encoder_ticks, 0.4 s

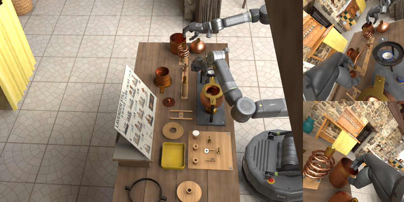R joints 102 49 -103 72 41 -30 62, 754 -364 129, 46 -4 -89, 89 -7 46, 29, tips 15 25 124, 23 69 125, 6 69 126, -10 40 66, -21 39 60. L joints 106 28 -79 86 79 -69 26, 603 45 229, 3 -2 -100, -83 56 -4, 24, tips 15 -19 125, 15 -74 126, 6 -43 74, -10 -40 66, -22 -39 59. Torso joints 187. Base. Camera 411 1479 1636, 21 -63 -75, -96 -26 -5
3205,2606,881,2865,2512,1705,2758,29,15,25,124,23,69,125,6,69,126,-10,40,66,-21,39,60,3257,2371,1153,3028,2948,1259,2340,24,15,-19,125,15,-74,126,6,-43,74,-10,-40,66,-22,-39,59,187,0,0,2048

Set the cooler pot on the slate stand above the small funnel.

3197,2601,884,2857,2505,1710,2763,26,15,27,124,23,67,125,6,65,125,-10,40,67,-21,39,60,3257,2371,1153,3027,2948,1259,2339,24,15,-19,125,15,-74,126,6,-43,74,-10,-40,66,-21,-39,59,187,0,0,2048
